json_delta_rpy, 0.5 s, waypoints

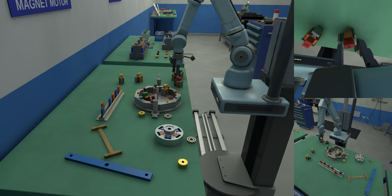R 400 -77 63, 0 0 -100, 45 -89 0, 36. Base. Camera 447 1223 498, 9 -90 -43, -99 -11 1

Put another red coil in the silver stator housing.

{"arm": {"position": {"x": 0.8, "y": -1.9, "z": -8.4}, "rotation": {"roll": -0.5, "pitch": 0.0, "yaw": 0.0}, "grip": 0.01}}
